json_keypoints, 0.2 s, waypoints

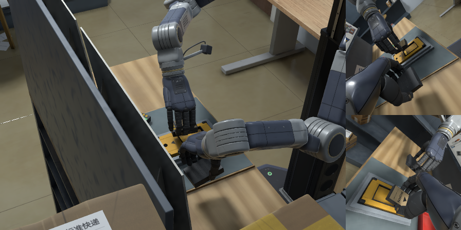R 484 39 96, 1 0 -100, 15 99 0, 39, tips 16 21 124, 20 74 125, 4 74 125, -12 74 122, -28 69 109. L 514 206 101, -1 0 -100, 1 100 0, 51, tips 16 -14 124, 22 -80 126, 5 -80 126, -13 -75 122, -28 -75 109. Base. Camera 977 917 1020, -35 -66 -66, -89 45 1
{"right": {"points": [482.4, 39.2, 216.3, 479.4, 10.2, 96.2, 488.5, 68.1, 96.4], "thumb": [15.5, 20.5, 124.3], "index": [20.4, 74.2, 125.3], "middle": [3.6, 74.0, 125.0], "ring": [-12.1, 73.5, 121.7], "little": [-27.5, 69.2, 109.0]}, "left": {"points": [514.4, 206.5, 221.0, 513.9, 241.5, 100.8, 513.5, 170.5, 101.1], "thumb": [16.4, -14.0, 124.2], "index": [22.3, -80.2, 125.5], "middle": [4.6, -80.0, 125.9], "ring": [-12.5, -75.4, 121.7], "little": [-27.5, -75.1, 109.2]}, "base": [0.0, 0.0, 0.000]}

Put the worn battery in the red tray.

{"right": {"points": [532.4, 27.2, 216.6, 523.8, 7.7, 96.5, 542.6, 47.4, 96.7], "thumb": [15.6, 41.6, 119.3], "index": [20.1, 61.0, 122.6], "middle": [3.9, 66.5, 123.0], "ring": [-11.8, 71.6, 121.4], "little": [-27.5, 69.0, 109.0]}, "left": {"points": [514.4, 205.6, 220.4, 514.9, 233.7, 100.5, 514.6, 177.7, 100.4], "thumb": [18.6, -54.2, 112.0], "index": [21.3, -57.2, 121.3], "middle": [4.5, -65.3, 122.4], "ring": [-12.1, -72.3, 121.4], "little": [-27.5, -75.0, 109.2]}, "base": [0.1, 0.1, 0.000]}
